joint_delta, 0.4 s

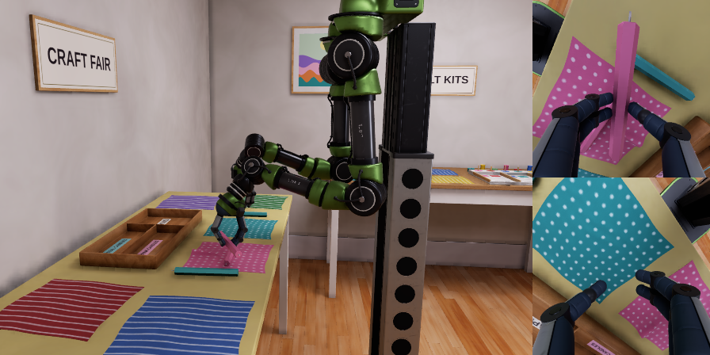R joints -14 -9 121 -32 -86 -131, 437 -190 923, 0 0 -100, -77 64 0, 39, tips 0 -29 145, 12 28 146, -12 28 146. L joints -20 -13 117 -31 -72 -132, 436 155 885, 8 1 -100, 89 45 7, 19, tips 0 17 145, 12 -19 147, -12 -19 147. Torso joints 689. Base. Camera 232 1443 1326, 7 -98 -18, -100 -7 1

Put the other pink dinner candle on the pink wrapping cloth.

R500500500500500500501t500499500i500501501m500501501 L391470500520577437485t500489496i500509497m500509497
